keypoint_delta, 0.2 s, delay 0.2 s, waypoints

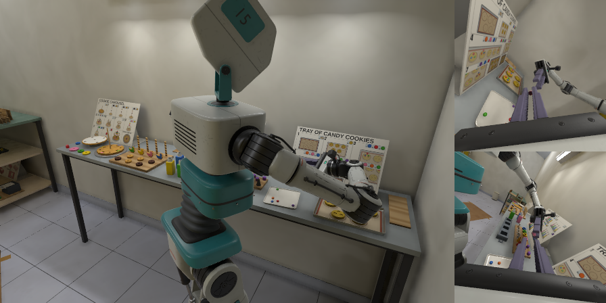R 293 497 1096, -73 20 66, 56 -38 73, 21. L 228 502 1179, 75 15 -64, -23 -85 -47, 11. Base. Camera 688, 0 38 93, 100 -1 0

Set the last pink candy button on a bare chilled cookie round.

R467515567485461491483455488 L487502510510470513510464504 B500500500
